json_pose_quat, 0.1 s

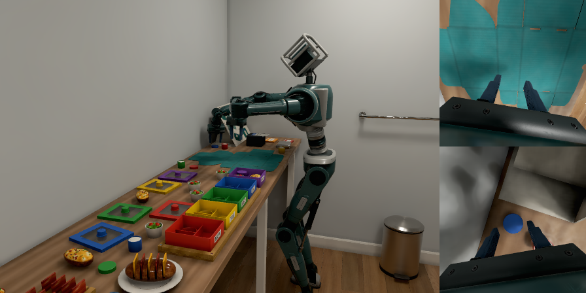R 650 -158 40, 18 -29 -94, -86 -52 0, 60. L 422 101 129, 1 -1 -100, -98 19 -1, 49. Base. Camera -180 2085 553, 33 -92 -23, -94 -33 -1
{"right": {"position": [0.650, -0.158, 0.040], "rotation": [0.083, 0.859, -0.484, 0.149], "gripper": 0.060}, "left": {"position": [0.422, 0.101, 0.129], "rotation": [0.000, 0.637, -0.771, 0.004], "gripper": 0.049}, "base": [0.000, 0.000, 0.000]}

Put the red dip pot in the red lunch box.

{"right": {"position": [0.651, -0.159, 0.034]}}
